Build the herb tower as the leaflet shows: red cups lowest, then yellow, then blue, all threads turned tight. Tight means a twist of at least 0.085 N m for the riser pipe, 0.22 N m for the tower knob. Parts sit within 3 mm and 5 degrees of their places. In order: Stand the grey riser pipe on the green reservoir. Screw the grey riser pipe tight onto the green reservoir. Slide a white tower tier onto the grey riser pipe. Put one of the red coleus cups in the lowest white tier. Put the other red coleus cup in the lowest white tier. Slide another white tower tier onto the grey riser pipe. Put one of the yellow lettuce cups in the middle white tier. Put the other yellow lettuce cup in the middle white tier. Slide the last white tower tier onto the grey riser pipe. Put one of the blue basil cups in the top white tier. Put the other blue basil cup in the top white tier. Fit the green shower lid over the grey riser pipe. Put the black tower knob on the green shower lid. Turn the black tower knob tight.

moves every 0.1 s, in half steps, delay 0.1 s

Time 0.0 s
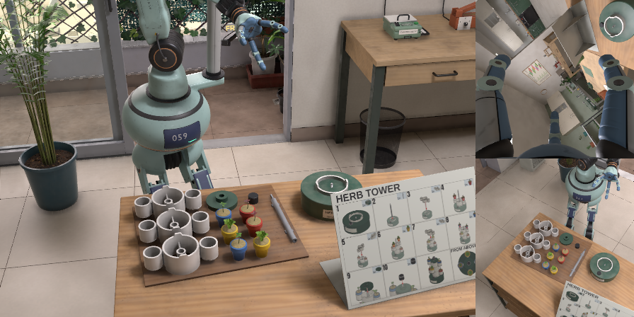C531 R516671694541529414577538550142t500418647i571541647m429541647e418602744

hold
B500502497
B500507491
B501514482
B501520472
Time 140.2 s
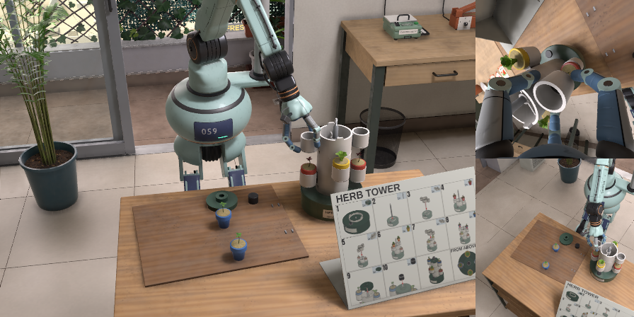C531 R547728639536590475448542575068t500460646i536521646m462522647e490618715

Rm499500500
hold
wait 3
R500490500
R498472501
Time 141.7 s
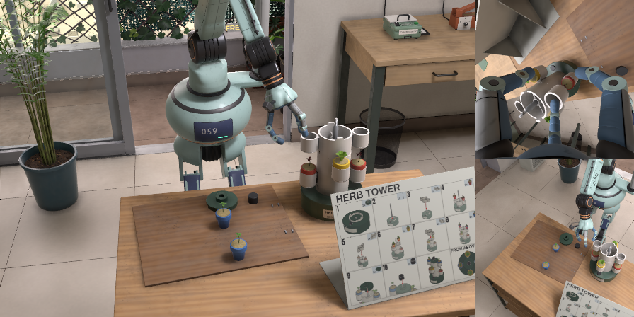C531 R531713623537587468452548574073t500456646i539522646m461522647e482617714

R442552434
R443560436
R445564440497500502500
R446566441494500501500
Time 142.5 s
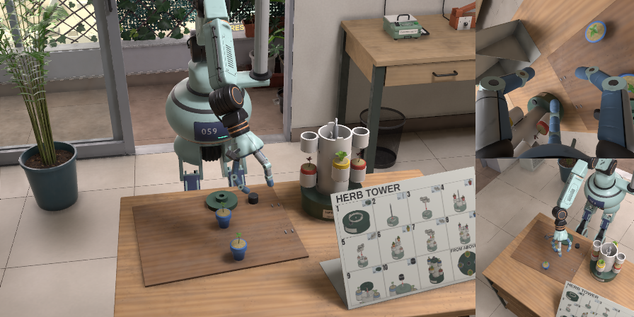C531 R506739596536585462452552571073t500456646i539522646m461522647e476638690

R447562443489500502500
R450558446489500502500
R458550455492500502500
R470536469494500501500
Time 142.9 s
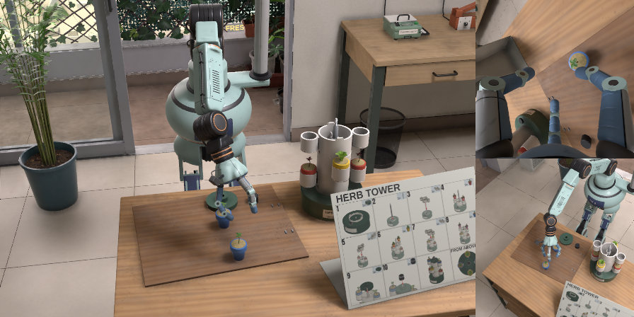C531 R495752584535583457451556567073t500456646i539522646m461522647e471651681

R485518481494500501500
R493508492
hold
hold
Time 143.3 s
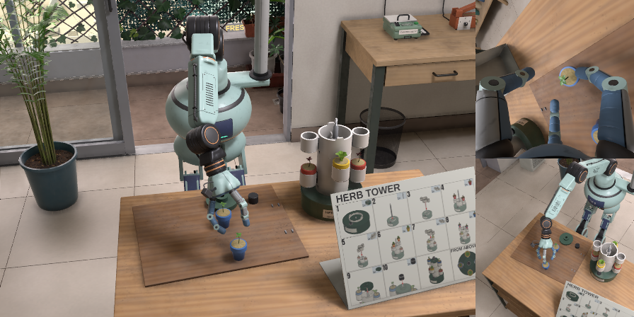C531 R492756581535582454450557565073t500456646i539522646m461522647e470654680

hold
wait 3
R501518495
R503536489
R506550487
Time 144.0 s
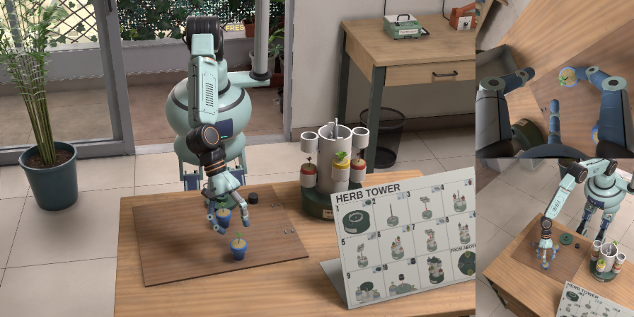C531 R492760580535582454450557565073t500456646i539522646m461522647e470657679

R508552486
R507546489
R505534493
R502518496
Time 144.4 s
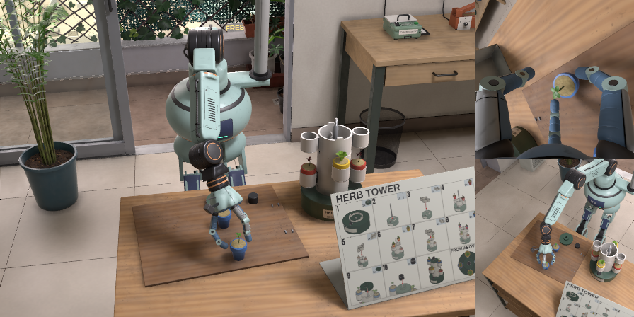C531 R493769578535582455450557565073t500456646i539522646m461522647e471665675

hold
hold
R500500500
Ri496498501m505497500
Ri498499501m502499501
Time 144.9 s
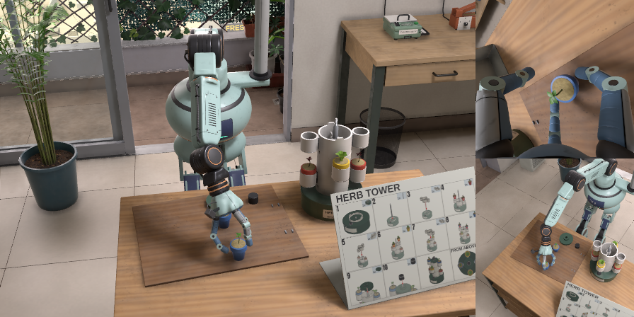C531 R494770577535582454450557565073t500456646i539522646m461522647e471666675

Ri498499501m502499501
Ri498499501m502499501
Rm503498501
Ri497498501m504498501
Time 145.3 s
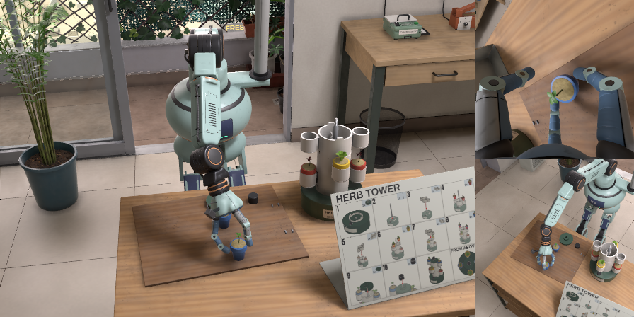C531 R494770577535582454450557565068t500456646i536521648m465520648e471666675

Ri497498500m504498500
Ri496498500m505497499
Ri496498500m505497499
Ri496498500
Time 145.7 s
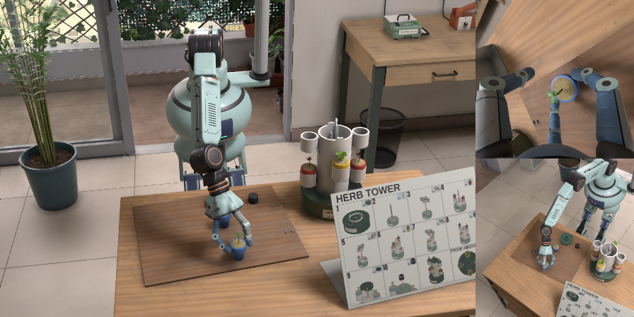C531 R494770577535582454450557565061t500456646i532519648m470517648e471666675

Ri496498500m504498500
Ri496498500
Ri496498500
R500498500
R500484500
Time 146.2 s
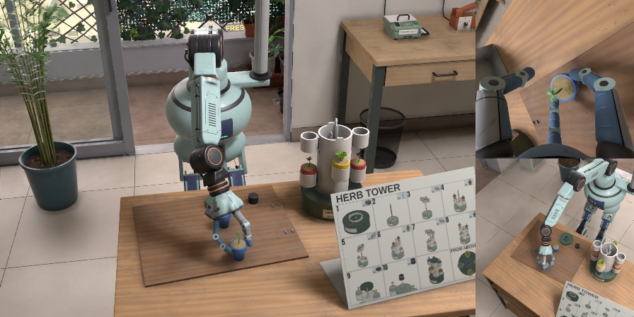C531 R494770577535582454450557565060t500456646i531517649m470516648e471666675

R500466500
R500450500
R500440500
R501448502
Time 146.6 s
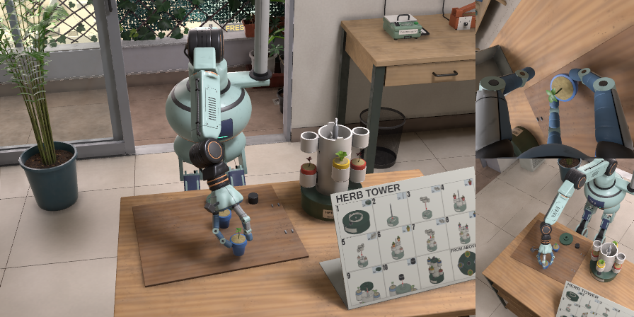C531 R494762577535582454450558565060t500456646i531517649m470516648e471659677

R501462502
R500480500
hold
hold
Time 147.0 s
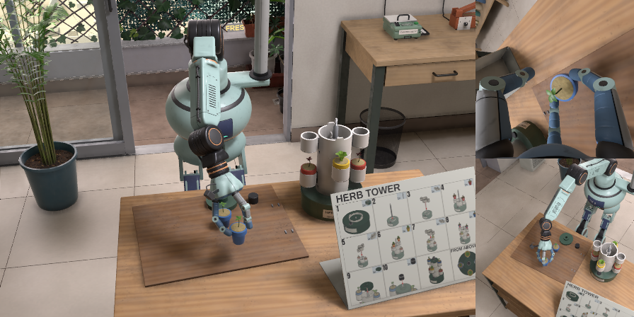C531 R494755577535582454450557565060t500456646i531517649m470516648e471656679

hold
R512490509500496500500
R528476521500494500500
R547460533500490500500
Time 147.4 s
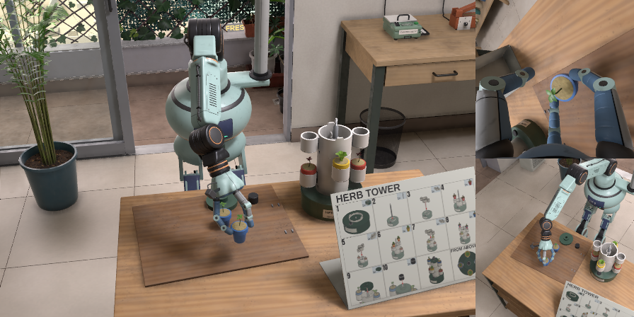C531 R496753579536582455449558564060t500456646i531517649m470516648e472654680

R560452544502486499500
R567444549502486499500
R568442551500484500500
R571440551500484500500
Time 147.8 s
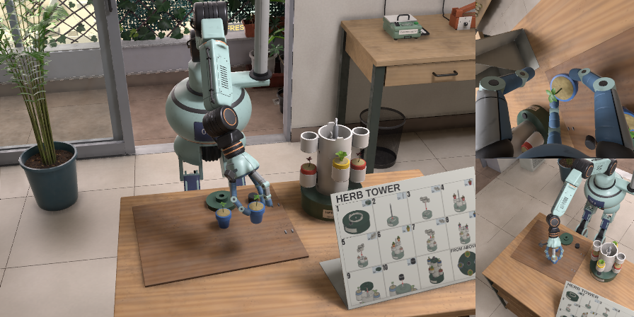C531 R511741589540582459442558558060t500456646i531517649m470516648e477642687

R571438551500484500500
R570436550500484500500
R567436549502484499500
R567436549503484501500
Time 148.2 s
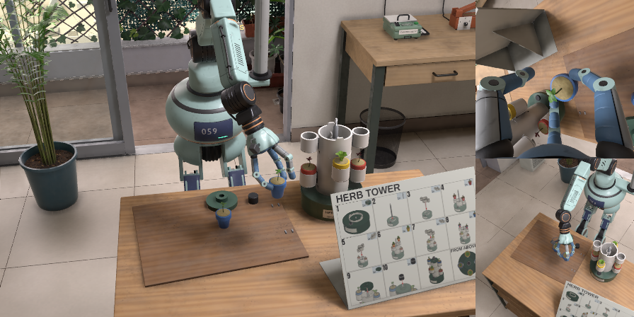C531 R526728600545582464436558551060t500456646i531517649m470516648e482632696

R567434549503484501500
R566434547500484500500
R565432545500484500500
R566432547502484499500
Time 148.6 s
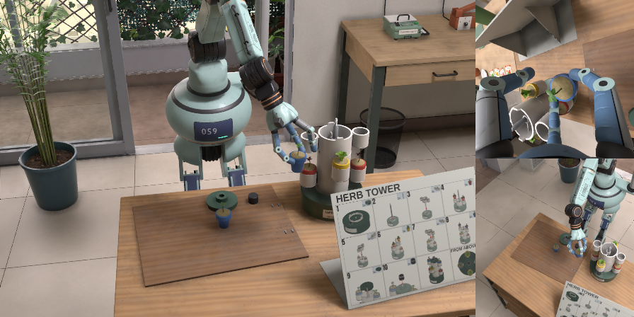C531 R541713611548582469430557543060t500456646i531517649m470516648e486625705

R567434549502484499500
R571444551500484500500
R578454555500482500500
R580468555502482499500
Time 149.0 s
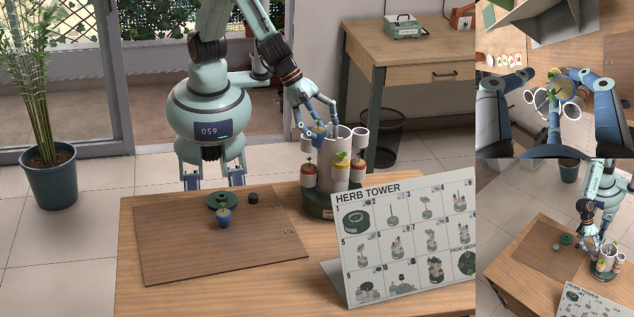C531 R557701622552582476425557534060t500456646i531517649m470516648e489620712

R582480559502482499500
R585496560499484498500
R583508561499484498500
R580518558502484499500
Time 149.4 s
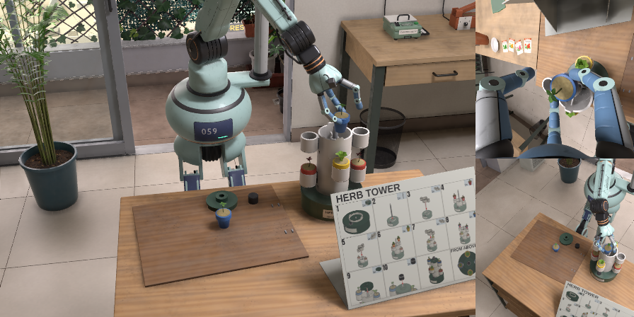C531 R575699635554582482422557525060t500456646i531517649m470516648e495620715

R574522552502486499500
R554518538500490500500
R536512526500492500500
R517506513
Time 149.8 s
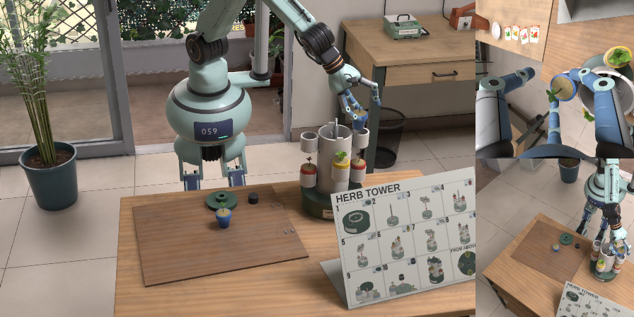C531 R588703644555582487420557518060t500456646i531517649m470516648e501622715

R506502503
hold
hold
hold
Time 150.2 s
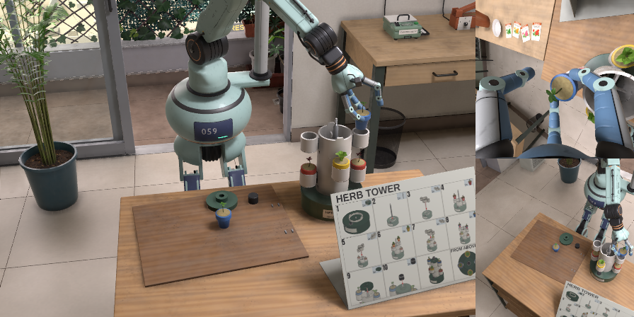C531 R588703645556582488420557518060t500456646i531517649m470516648e501622715

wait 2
R498516501
R499534503
R501546502
R500546500
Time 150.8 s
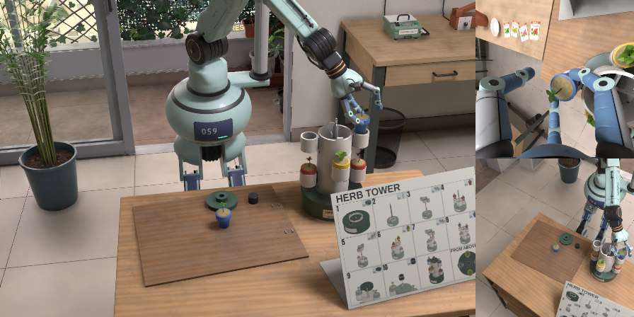C531 R588709645556582488420557518060t500456646i531517649m470516648e502623714

R500538500
R499524498
R500512500
hold
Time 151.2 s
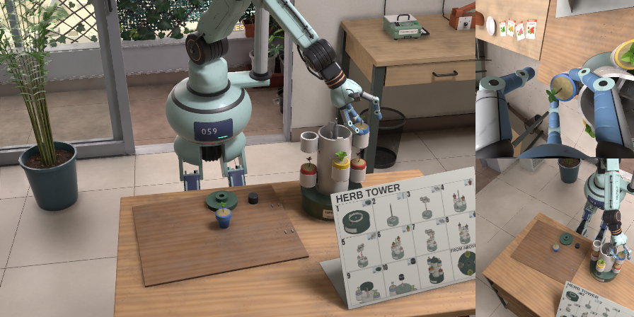C531 R588715645556582488420557518060t500456646i531517649m470516648e503625712

hold
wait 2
Ri498500500m502500500
Ri499500500m501500500
Rt500498500i502501500m498501500
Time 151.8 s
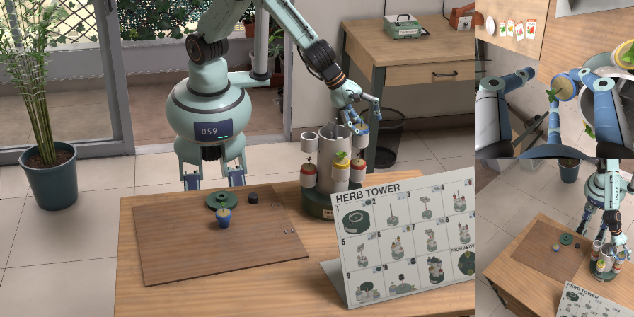C531 R588715645556582488420557518060t500456646i531517649m470516649e503625712

R497496499t500495500i504502499m496502499
R494482501t500494500i510506498m489506498
R487464501t500498500i508505498m491506498
R469448499t500503501i504503499m495504499
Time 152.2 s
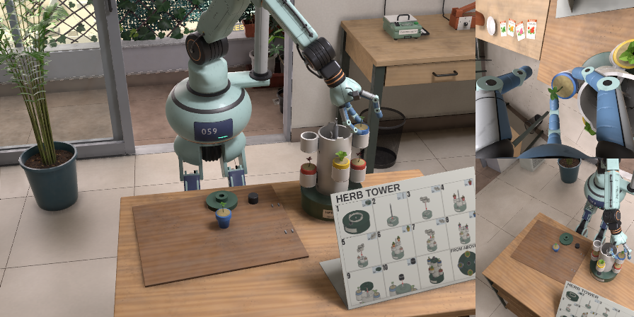C531 R587711645556582488420557518076t500451646i539521647m462521647e502623714

R448444493500502500500t500505500
R422462485500504500500m501500500
R404488477500508500500i499500500
R398506475498508501500
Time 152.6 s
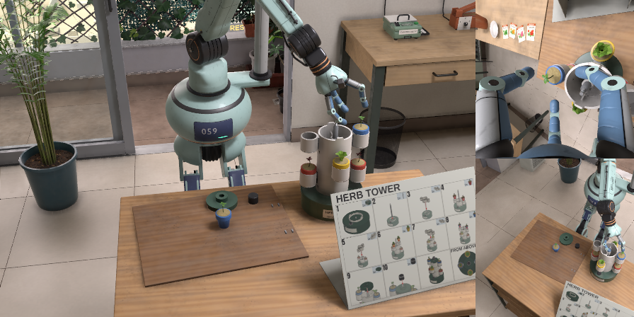C531 R571703642556582485421557520074t500456646i540522647m461522647e492617718

R398514475498508501500
R398524480501508502500
R399532484502510503500
R402542490504510502500
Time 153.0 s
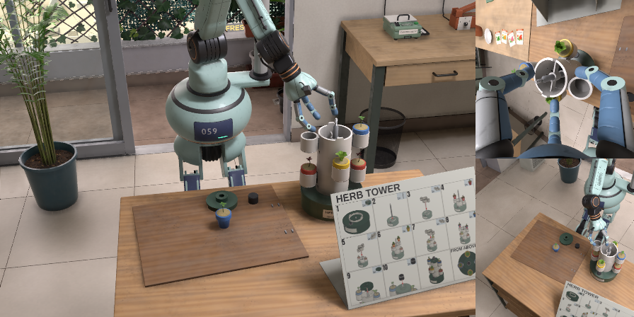C531 R546709637554582481422557526074t500456646i539522647m461522647e484614719

R405550495504508502500
R408554497506508503500
R410556496506510503500
R409558495506510503500
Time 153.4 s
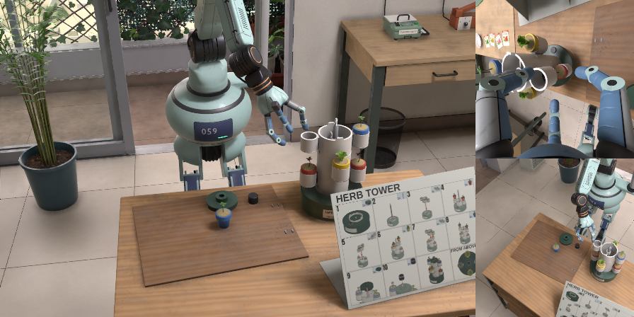C531 R529719637552583481423555533074t500456646i539522647m461522647e479615716

R411558494505510504500
R411560489504512502500
R414560483503512501500
R416562474501510502500
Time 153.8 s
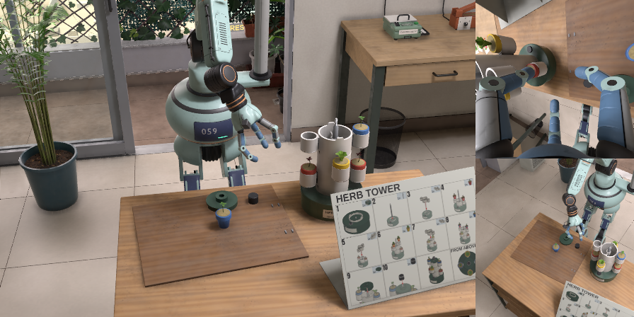C531 R507734634549585480426553542074t500456646i539522647m461522647e473619709

R420562470499510503500
R425564462498510501500
R428564456496508500500
R435560455494506501500
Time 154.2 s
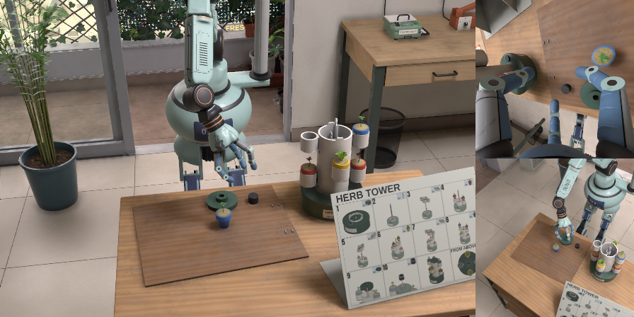C531 R492746627548584476429553545074t500456646i539522647m461522647e466628699

R440556456494506501500
R455542466494504501500
R471528477
R487512489497502502500
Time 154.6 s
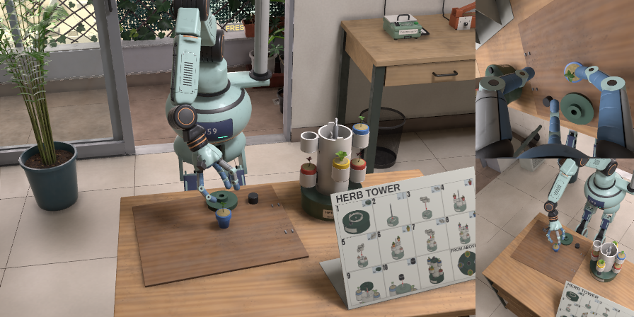C531 R482756619547584472429555545074t500456646i539522647m461522647e461636692

R495504496
hold
hold
R500500500
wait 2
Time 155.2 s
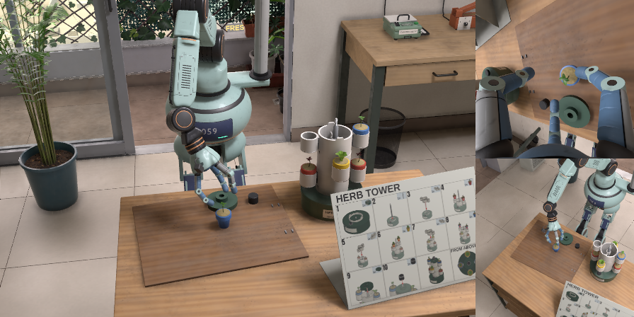C531 R481756618546584471429555545074t500456646i539522647m461522647e461636691

R501518495
R503536489
R504546486
R506550487
R508546491
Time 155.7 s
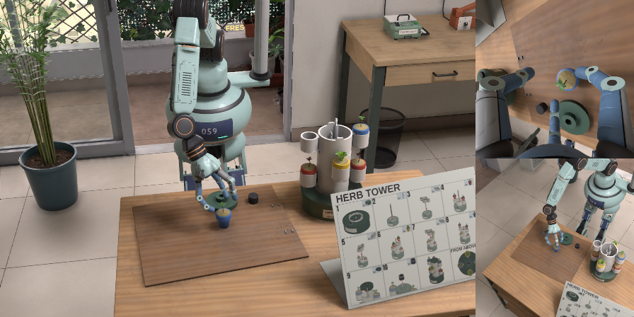C531 R482764616546584471429555545074t500456646i539522647m461522647e461643686

R508534493
R503518498
hold
R500500500
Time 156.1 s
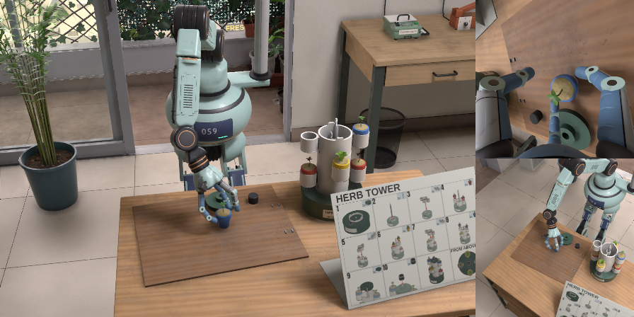C531 R483770615546584471429555545074t500456646i539522647m461522647e461647684

hold
Ri494497500m505497500
Ri497498501m502499501
Ri497498501m502499501
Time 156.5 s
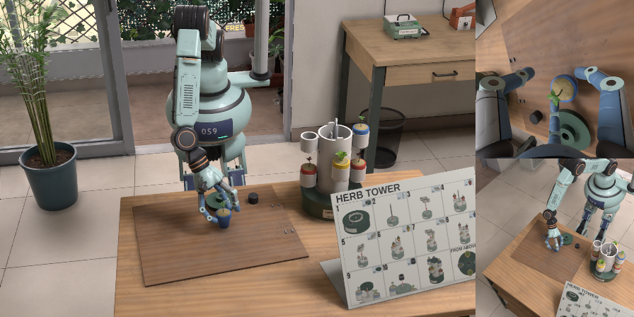C531 R483770615546584471429555545069t500456646i536521647m464521647e461647684

Ri497498501m503499501
Ri496498500
Ri496498500m504498500
Ri496498500m504498500
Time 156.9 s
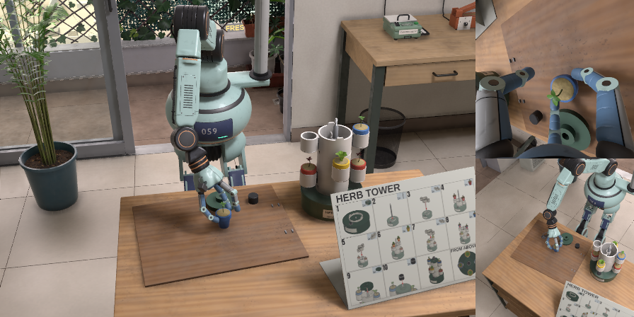C531 R483770615546584471429555545065t500456646i533519648m466520648e461647684

Ri496498500m504498500
Ri496498500m504498500
Ri496497500m504497500
Ri495497499
hold
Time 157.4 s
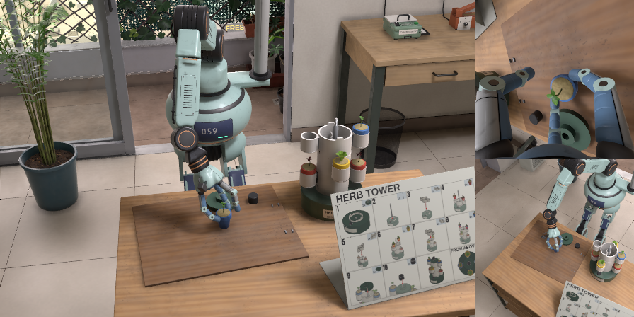C531 R483770615546584471429555545060t500456646i530516649m469517648e461647684

Ri496500499
R500498500m504499500
R500484500
R500468500
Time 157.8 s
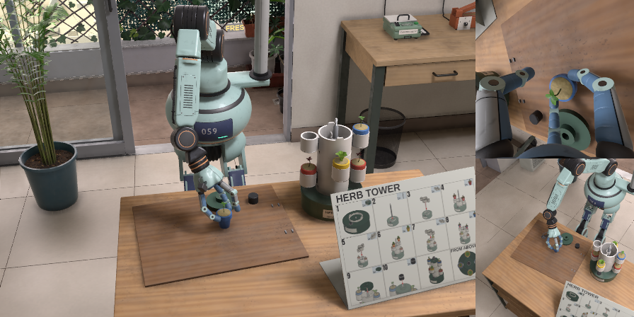C531 R483769615546584471429555545060t500456646i529516648m469517649e462646684

R501450502
R501440502
R501448502
R500464500
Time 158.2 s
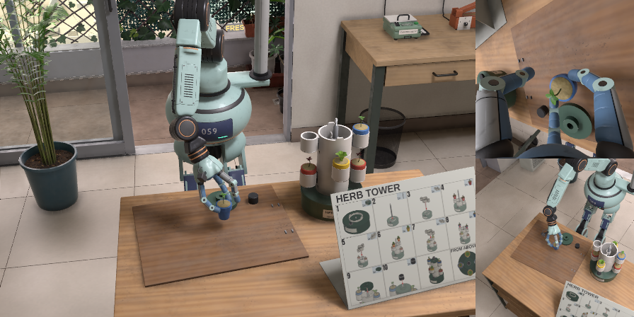C531 R483759615546584470429555545060t500456646i529516648m469517649e462639689

R499480498
hold
hold
hold
